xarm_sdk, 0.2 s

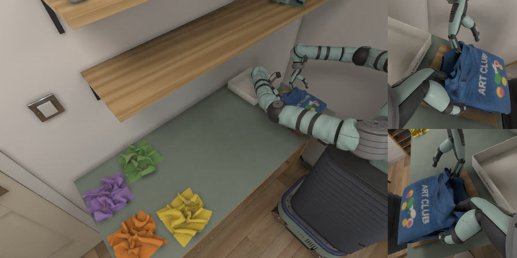R 475 -123 867, -85 0 -52, 39 67 -63, 43, tips 13 12 104, 17 67 106, 3 68 105. L 489 33 866, -85 0 -52, -38 68 62, 42, tips 13 -12 105, 18 -67 106, 3 -67 105. Base. Camera 89 866 1720, 52 -35 -78, -62 -78 -7
right.set_servo_cartesian([474.5, -123.2, 866.5, -129.3, -35.0, 115.0])
right.set_gripper_position(449)
right.move_thumb(12.7, 11.8, 104.3)
right.move_index(17.5, 66.6, 105.5)
right.move_middle(3.4, 67.5, 105.1)
left.set_servo_cartesian([488.7, 33.0, 866.2, 129.8, -35.7, -116.1])
left.set_gripper_position(445)
left.move_thumb(12.9, -12.1, 104.6)
left.move_index(17.6, -66.7, 105.6)
left.move_middle(3.1, -67.0, 105.2)
base.move(0.0, 0.0, 0.0)

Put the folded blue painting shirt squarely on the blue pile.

right.set_servo_cartesian([481.5, -127.8, 870.8, -133.6, -33.1, 117.2])
right.set_gripper_position(444)
right.move_thumb(13.0, 11.5, 104.5)
right.move_index(17.4, 66.2, 105.5)
right.move_middle(3.4, 67.1, 105.0)
left.set_servo_cartesian([495.6, 37.3, 870.9, 133.9, -33.7, -118.4])
left.set_gripper_position(446)
left.move_thumb(12.9, -11.9, 104.6)
left.move_index(17.5, -67.1, 105.3)
left.move_middle(3.3, -67.5, 105.2)
